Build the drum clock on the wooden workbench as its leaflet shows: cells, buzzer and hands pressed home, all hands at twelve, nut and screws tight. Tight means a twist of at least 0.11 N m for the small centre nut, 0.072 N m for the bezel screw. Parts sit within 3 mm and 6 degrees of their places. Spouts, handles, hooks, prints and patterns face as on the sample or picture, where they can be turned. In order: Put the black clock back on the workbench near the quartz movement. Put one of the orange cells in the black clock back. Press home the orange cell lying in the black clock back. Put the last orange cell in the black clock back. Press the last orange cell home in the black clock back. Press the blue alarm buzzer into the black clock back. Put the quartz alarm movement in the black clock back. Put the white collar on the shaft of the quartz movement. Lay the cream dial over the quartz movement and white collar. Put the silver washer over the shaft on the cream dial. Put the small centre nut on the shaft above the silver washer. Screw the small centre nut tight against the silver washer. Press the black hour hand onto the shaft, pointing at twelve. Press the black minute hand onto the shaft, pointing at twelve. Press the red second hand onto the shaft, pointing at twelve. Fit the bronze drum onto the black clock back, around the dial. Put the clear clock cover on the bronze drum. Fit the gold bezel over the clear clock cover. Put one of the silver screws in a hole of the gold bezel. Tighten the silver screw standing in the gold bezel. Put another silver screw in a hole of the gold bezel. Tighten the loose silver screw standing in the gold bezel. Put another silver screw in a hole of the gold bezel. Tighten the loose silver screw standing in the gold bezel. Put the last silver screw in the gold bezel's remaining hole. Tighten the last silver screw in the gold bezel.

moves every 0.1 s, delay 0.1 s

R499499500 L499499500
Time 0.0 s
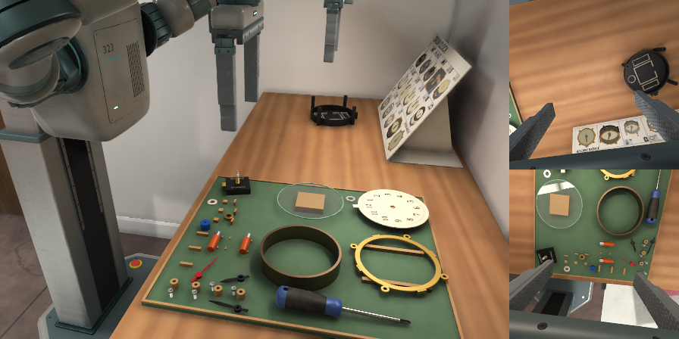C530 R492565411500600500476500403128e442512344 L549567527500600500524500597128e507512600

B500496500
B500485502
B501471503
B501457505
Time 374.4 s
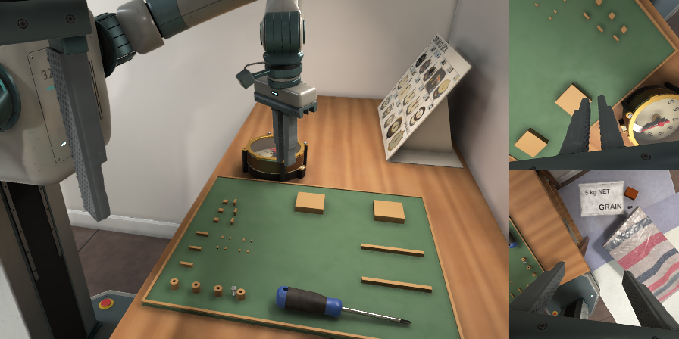C530 R459546302500600500426500433092e387517279 L513603437506600507430499571013e509514519

L475500435502451498500e498489419
L475500435502451498500e494492420
L475499434502451499500e490495422
L474499434502451499500
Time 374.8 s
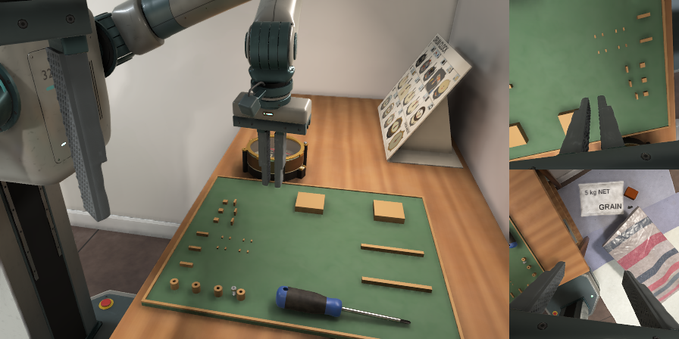C530 R459546302500600500426500433092e387517279 L506603415502599512403499523013e509510492

L474500435502451499500
L474500435502451500500
L475500435502451500500
L475504436502451501500
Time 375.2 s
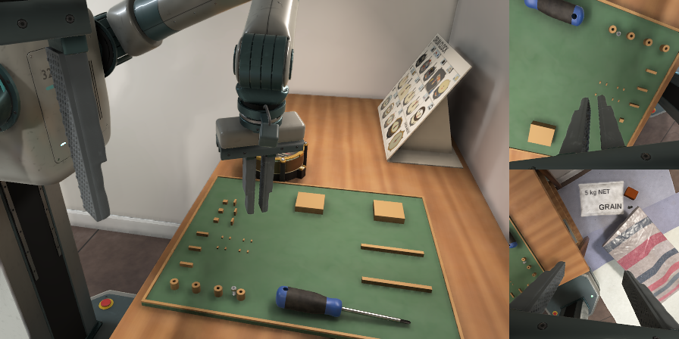C530 R459546302500600500426500433092e387517279 L497603391494599515408500462013e502510462

L476512438502452501500
L479522448501455501500
L485532462501460501500e488522464
L491534478500470501500
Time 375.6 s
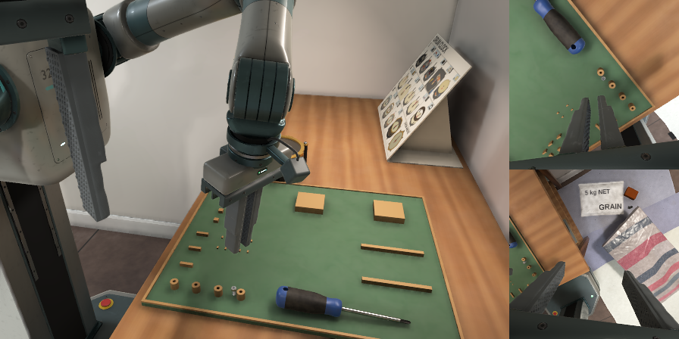C530 R459546302500600500426500433092e387517279 L490608374486598513434501425013e497514448

L495528490500482500500
L498518497
L499509500
hold
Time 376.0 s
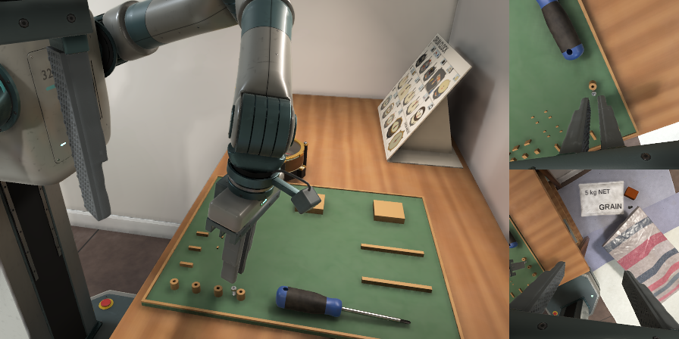C530 R459546302500600500426500433092e387517280 L489617370483598510452501412013e496519443

hold
hold
L499499501
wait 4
L499499502
hold
hold
hold
L499502501499500500503
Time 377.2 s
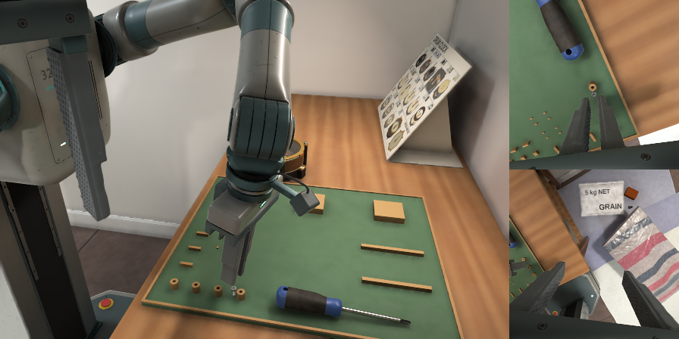C530 R459546302500600500426500433092e387517280 L489617370484598510452501412013e496520443

L499506502
L498510502
L497512503
L497512503
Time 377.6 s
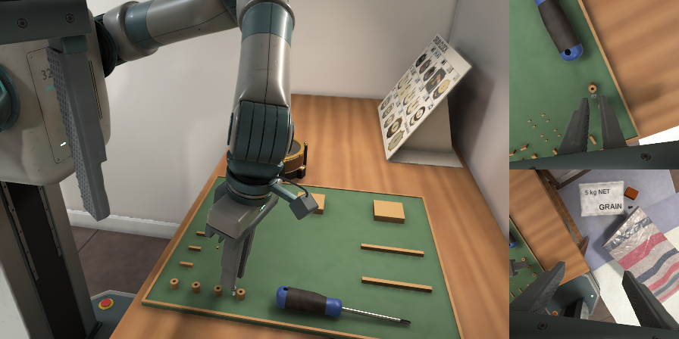C530 R459546302500600500426500433092e387517280 L488620370483598509452500412016e497520443

L497510502
L498508502
L498506502
hold
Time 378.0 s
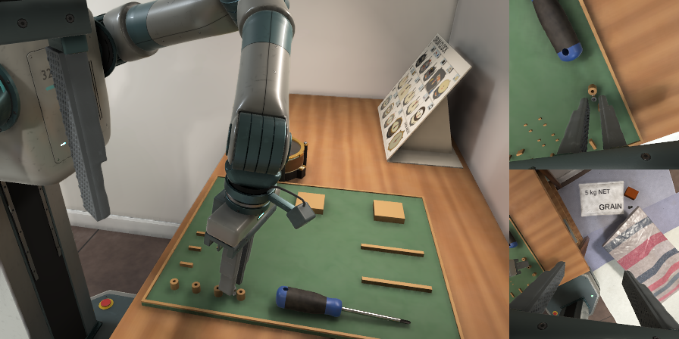C530 R459546302500600500426500433092e387517280 L488623370483598509452500412016e497522443

hold
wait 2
L499499501500501500484
L499499500
hold
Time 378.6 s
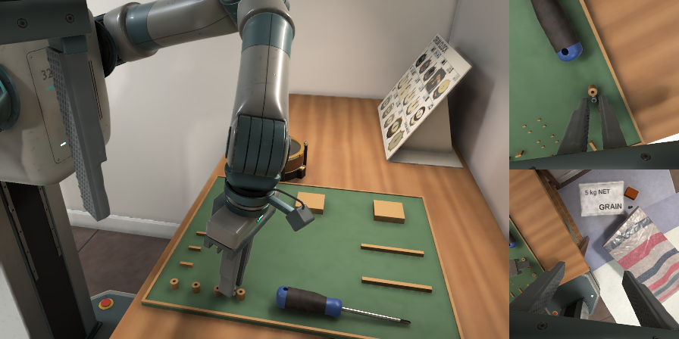C530 R459546302500600500426500433092e387517280 L488624371483598509452500413016e497523443

hold
hold
L499499501
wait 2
L499497501
L499492501
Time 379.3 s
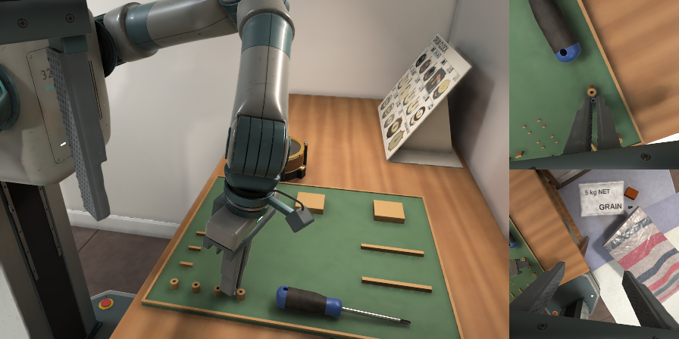C530 R459546302500600500426500433092e387517280 L488624370483598509451500413008e497523442

L499481501500499500500
L499466502
L500454506500496500500
L500447515500492501500
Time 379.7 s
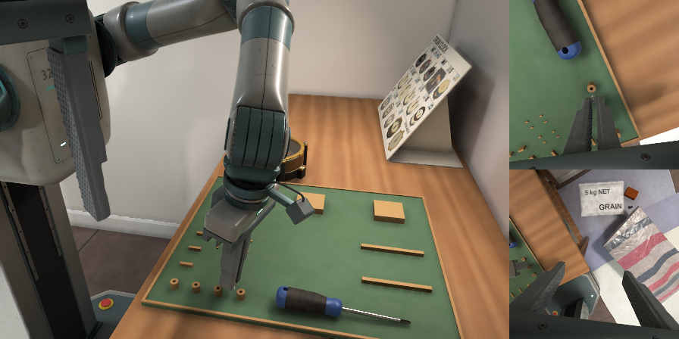C530 R459546302500600500426500433092e387517280 L488619370483598509452500413008e497520443

L500451530500488501500
L500462547500486501500
L501475562500485500500
L500486572500484500500e511468566
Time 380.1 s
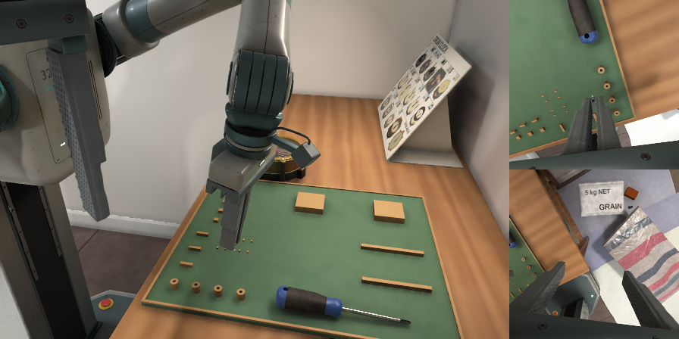C530 R459546302500600500426500433092e387517280 L488604378482598507461500408008e498508454

L500494577500483501500e509472569
L500498579500483501500
L500499580501483501500
L500500580501483501500
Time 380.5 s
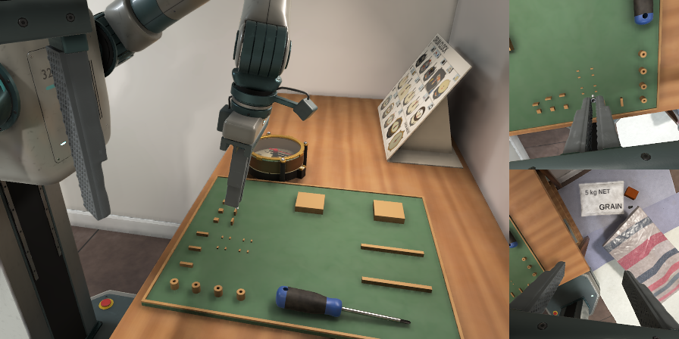C530 R459546302500600500426500433092e387517279 L488601401481598503479499402008e501498477

L500500580501483500500
L500500579501483500500
L500499579501484500500
L500499579501484501500e488499580
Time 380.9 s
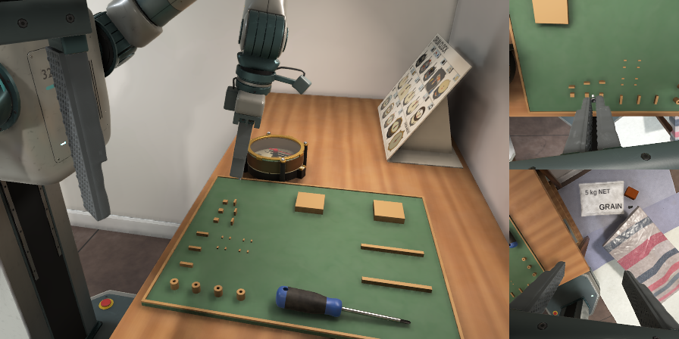C530 R459546302500600500426500433092e387517279 L489601427481598499499499400008e499492501

L500499579501484501500e491518591
L500500579501483501500e490535599
L501502577501484500500e485541597
L501504572501485500500e481545589
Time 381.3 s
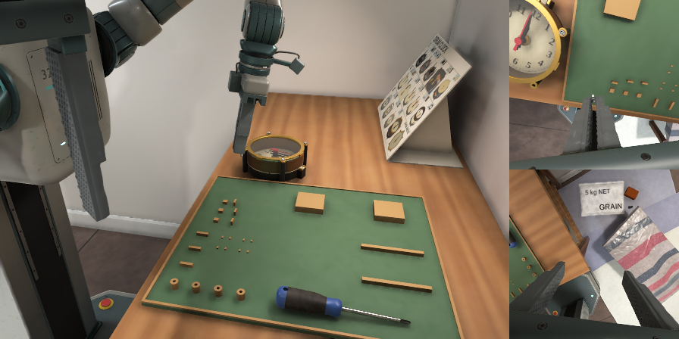C530 R459546302500600500426500433092e387517279 L489601452481598496517499401008e496495531

L500508560501487500500e480540574
L500512545501490500500e485537553
L500513529e492531533
L500511515e499524517
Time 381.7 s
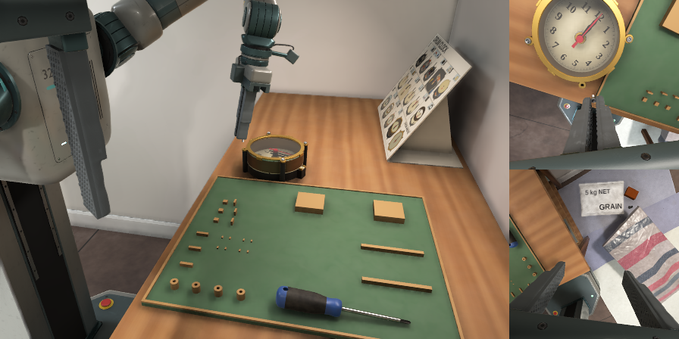C530 R459545302500600500426500433092e387517279 L489603473481598493532499405008e489509557

L500507507e502516507
L500505503
hold
hold
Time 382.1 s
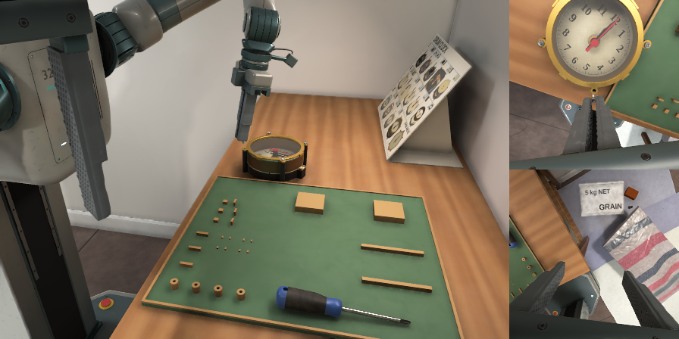C530 R459546302500600500426500433092e387517279 L489606477482598493534500406008e489515562

hold
L499500500
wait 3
L499500501
L500501500
L501503500
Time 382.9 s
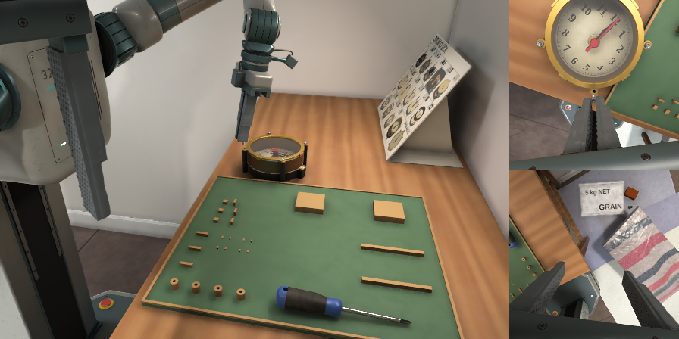C530 R459546302500600500426500433092e387517279 L489607477482598493534500406008e489515562

L501505499
L501506500
L500506500
L500506500500500499500
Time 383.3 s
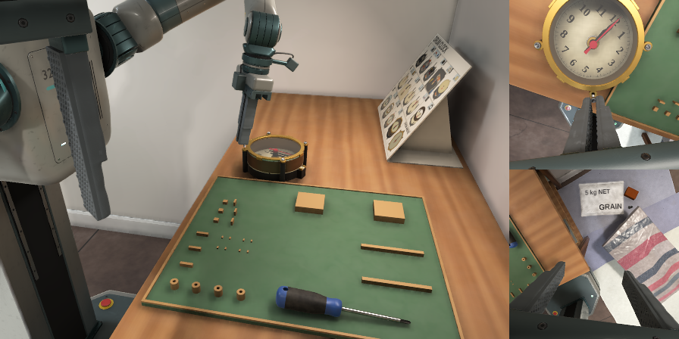C530 R459546302500600500426500433092e387517279 L490609476481598493534500406008e490516561

L500506501
L500506501
L499506501
L499506501
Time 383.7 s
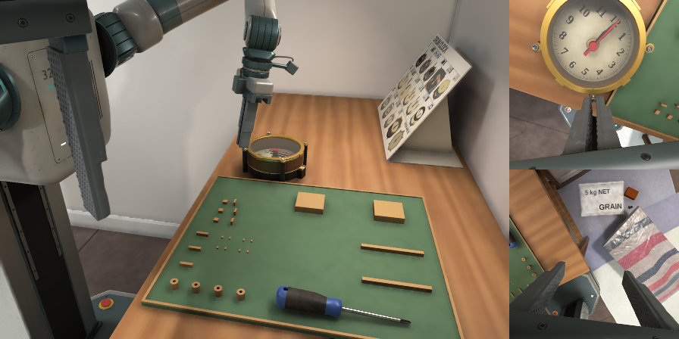C530 R459546302500600500426500433092e387517279 L490611476482598494534500406008e490517560

hold
hold
L499499501
hold
hold
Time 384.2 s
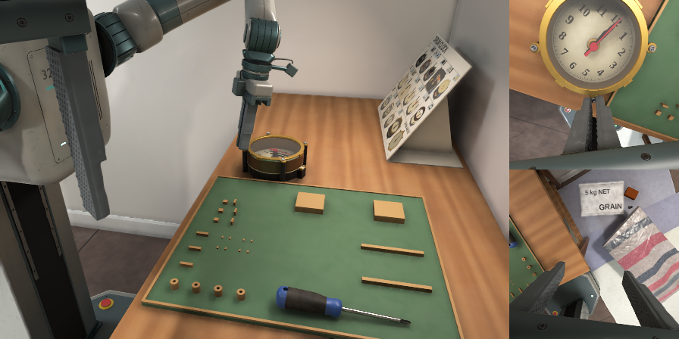C530 R459546302500600500426500433092e387517279 L490612476482598493534500406008e491518560

hold
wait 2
L500500500500500500510
L500500500500500500505
hold
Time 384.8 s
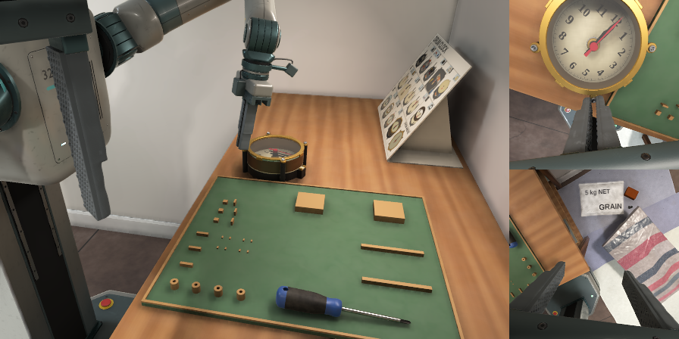C530 R459546302500600500426500433092e387517279 L490612476482598493534500406009e491518560

hold
L500499501500500499500
L500499501501500496500
L501499502502500493500
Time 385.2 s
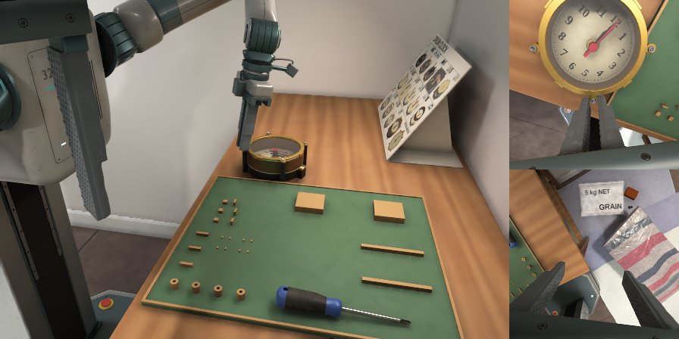C530 R459546302500600500426500433092e387517279 L490612476483598493534500406013e491518560

L502500502504500489500
L504500502505500488500
L503500502504501489500
L503500502503501491500
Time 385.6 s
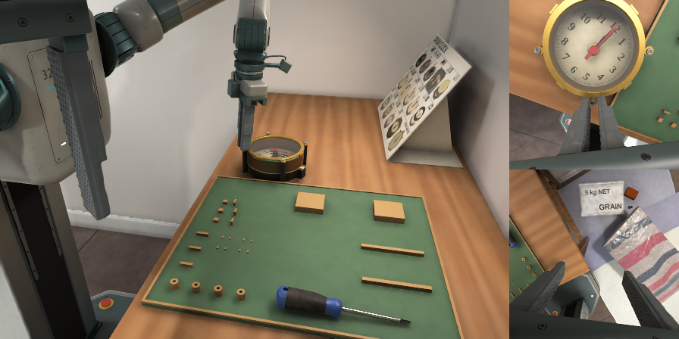C530 R459545302500600500426500433092e387517279 L491612476494600498534500406013e491515558

hold
hold
L499499501
hold
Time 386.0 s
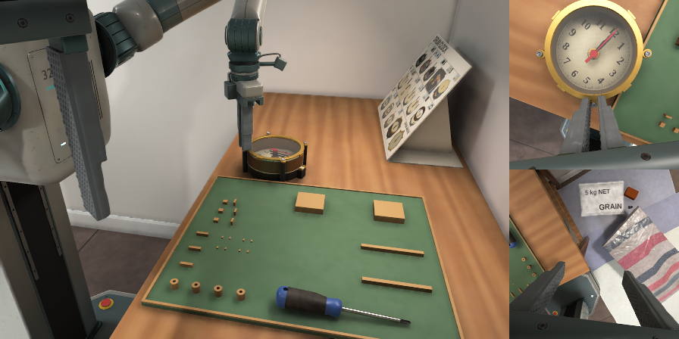C530 R459546302500600500426500433092e387517279 L492612477500600500533500406013e492513556

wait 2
L499500501500497500500
L499500501500482500500
L499500501500464500500e500495496
L499500501500451500500
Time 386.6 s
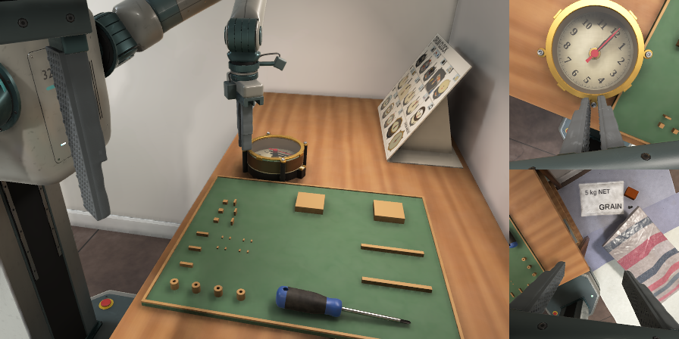C530 R459546302500600500426500433092e387517279 L492612477500600500538500408013e492513556

L499499501500448500500
L499499501500462500500
L500499501500478500500
hold
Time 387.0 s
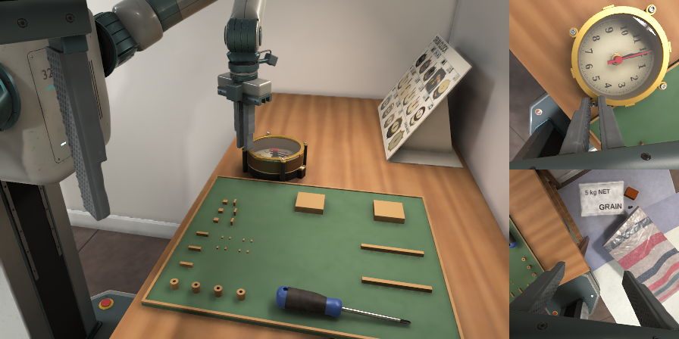C530 R459546302500600500426500433092e387517279 L492612477500600500579500439013e492511555

hold
hold
hold
L499500501500523500487e501500498
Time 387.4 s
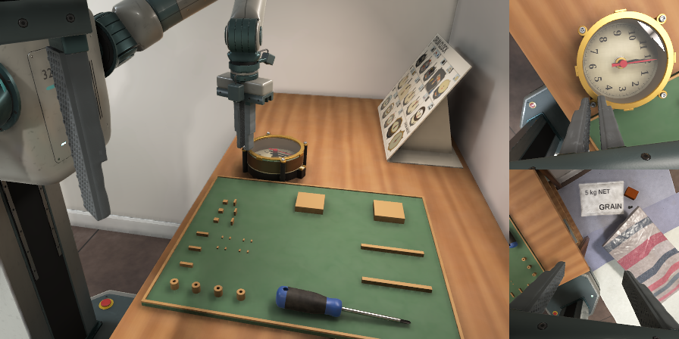C530 R459546302500600500426500433092e387517279 L492612477500600500584500445013e492511555

L499500501500546500500
L499500501500564500500
L499500501500570500500e502507502
L499500501500571500500
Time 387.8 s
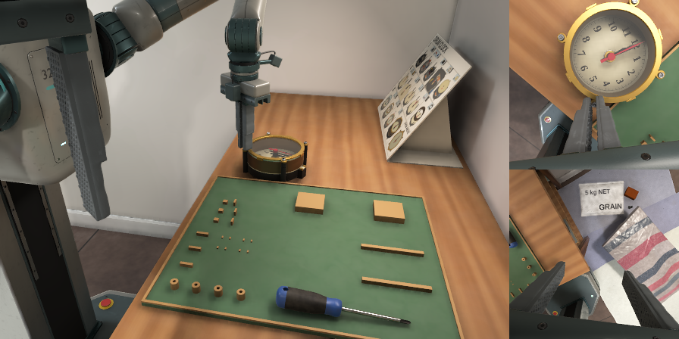C530 R459546302500600500426500433092e387517279 L492612477500600500557500418008e492512555

L499500501500572500500e502505501
L499500501500572500500
L499500502500573500500e502507502
L499500502500573500500
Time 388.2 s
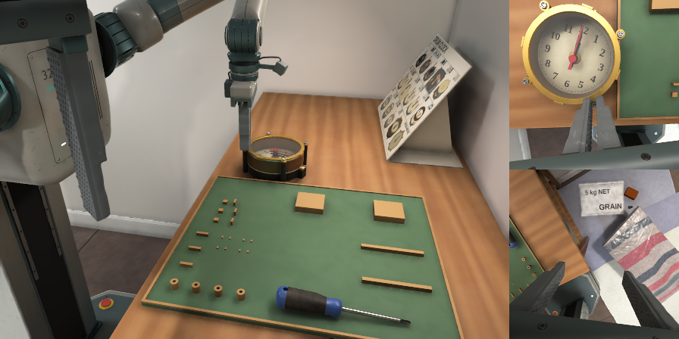C530 R459546302500600500426500433092e387517279 L492612476500600500480500402008e493514556

L499500502499572500500e500506502
L499500501500572500500
L499500501500572500500
L499500501500573500500e502507502
